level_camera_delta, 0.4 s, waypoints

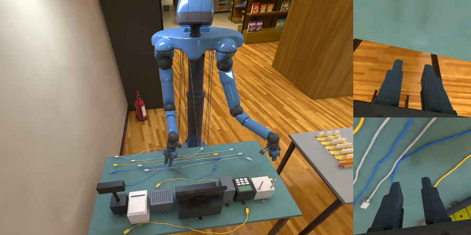R -117 1120 803, -23 93 -30, 79 0 -61, 29. L 656 1120 834, 28 96 4, -13 0 99, 28. Base. Camera 1195, -3 64 77, 100 5 0

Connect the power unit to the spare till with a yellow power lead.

R500500500 L500500500 B563484496
